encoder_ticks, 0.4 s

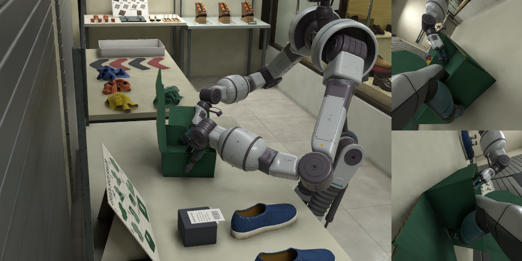R joints 28 50 -39 113 56 -37 -66, 612 -166 44, 66 0 -75, 0 100 1, 0, tips 23 48 153, 30 65 154, 6 65 154. L joints 32 39 -33 107 68 -62 -68, 606 131 45, 38 -5 -92, 6 100 -3, 33, tips 22 -31 153, 30 -85 154, 6 -84 155. Torso joints 544. Base. Camera 693 1938 945, -6 -92 -38, -100 5 3
2364,2612,1599,3331,2683,1625,1299,0,23,48,153,30,65,154,6,65,154,2413,2496,1670,3263,2818,1343,1274,33,22,-31,153,30,-85,154,6,-84,155,544,0,0,2048

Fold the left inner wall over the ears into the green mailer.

2356,2611,1600,3330,2673,1639,1293,0,23,47,153,30,66,154,6,66,154,2411,2500,1673,3257,2827,1345,1264,12,23,-50,149,30,-73,152,6,-76,153,544,0,0,2048
